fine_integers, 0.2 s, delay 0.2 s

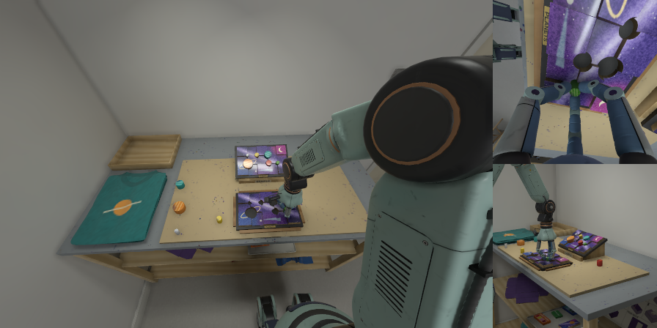R 364 23 58, -1 -4 -100, 96 -27 0, 15, tips 0 -15 146, 13 8 146, -13 8 146. Base. Camera 52 206 678, 68 -4 -74, -6 -100 0
36387,2308,5751,24810,18826,-453,1453,0,-1492,14614,1329,768,14614,-1340,784,14600,0,0,0

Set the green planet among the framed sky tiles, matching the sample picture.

36411,2308,5509,24807,18827,-443,4,0,-1202,14490,964,500,14408,-981,613,14470,1,15,0
